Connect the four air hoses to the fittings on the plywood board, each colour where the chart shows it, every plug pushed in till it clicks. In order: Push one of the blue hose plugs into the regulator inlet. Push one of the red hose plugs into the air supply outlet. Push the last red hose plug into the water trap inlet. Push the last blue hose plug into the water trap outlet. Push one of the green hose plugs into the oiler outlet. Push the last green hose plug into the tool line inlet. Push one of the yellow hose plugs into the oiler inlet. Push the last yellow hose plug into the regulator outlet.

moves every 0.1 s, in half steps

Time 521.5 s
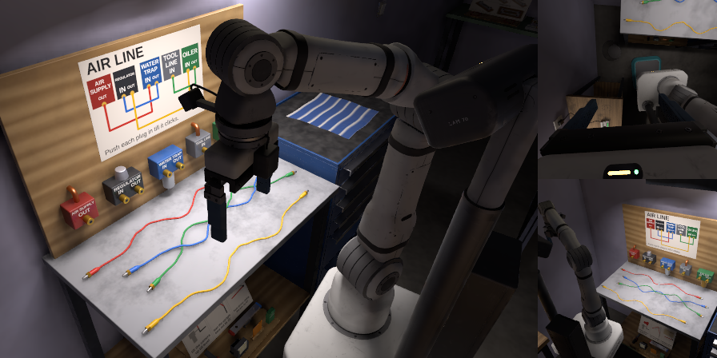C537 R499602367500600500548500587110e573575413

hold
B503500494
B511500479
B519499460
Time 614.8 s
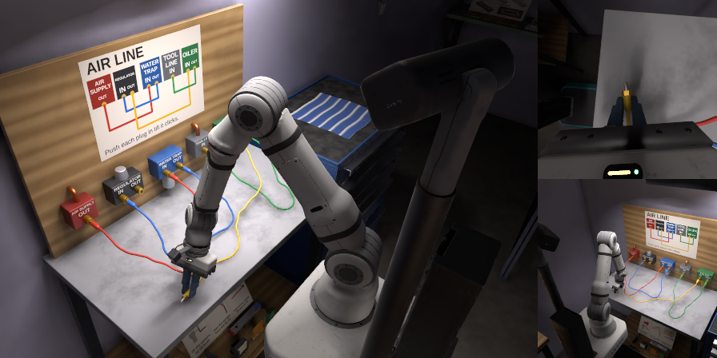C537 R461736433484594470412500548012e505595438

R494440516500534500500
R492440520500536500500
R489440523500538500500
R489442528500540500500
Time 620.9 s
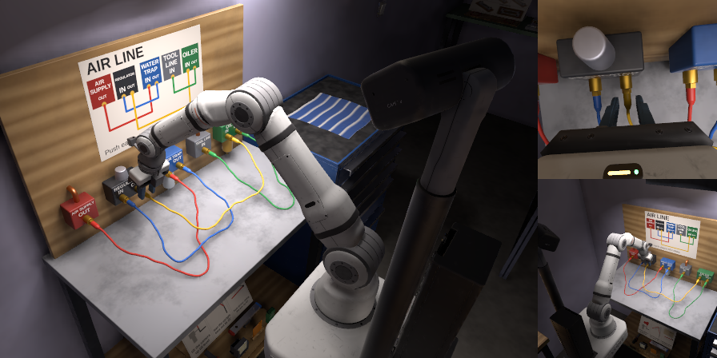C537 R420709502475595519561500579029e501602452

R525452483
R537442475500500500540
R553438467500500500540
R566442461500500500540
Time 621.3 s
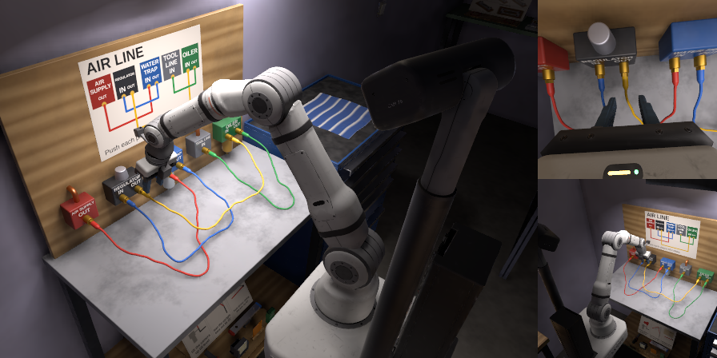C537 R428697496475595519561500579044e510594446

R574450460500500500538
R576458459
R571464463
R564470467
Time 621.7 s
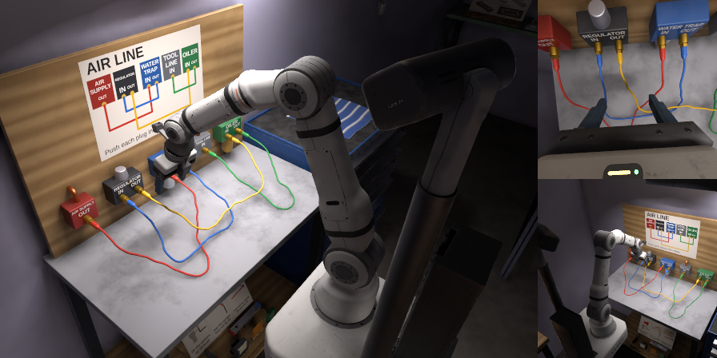C537 R443688488474595519561500579077e525584438

R551476473
R540480478
R528486484
R519490489
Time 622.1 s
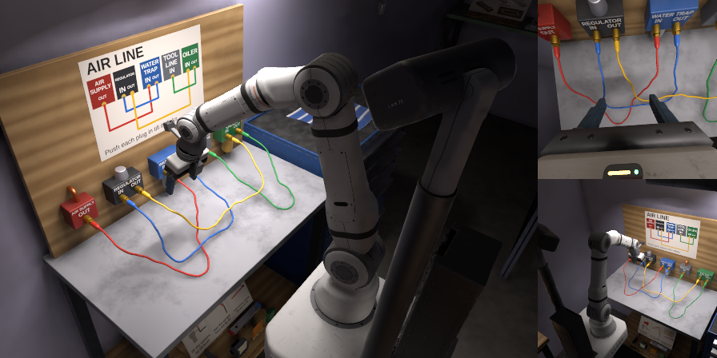C537 R451685484475595519561500579077e534580433

hold
R504498498
hold
hold
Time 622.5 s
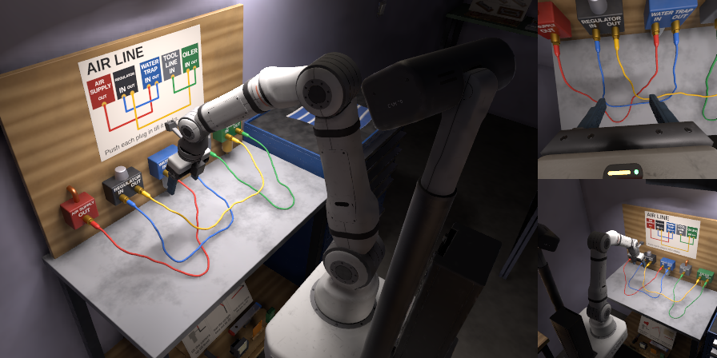C537 R452684484475595519561500579077e535580432

hold
hold
hold
hold
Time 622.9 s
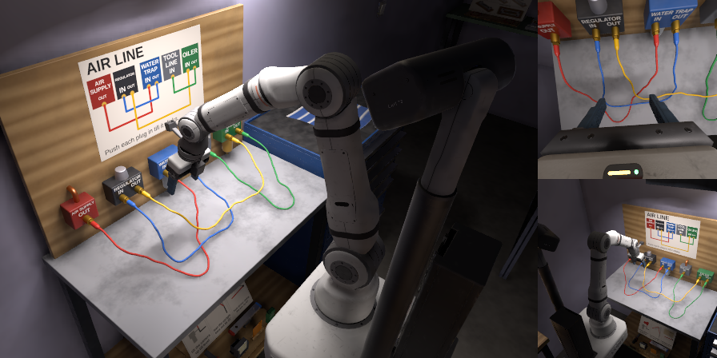C537 R452684484475595519561500579077e535580432

done
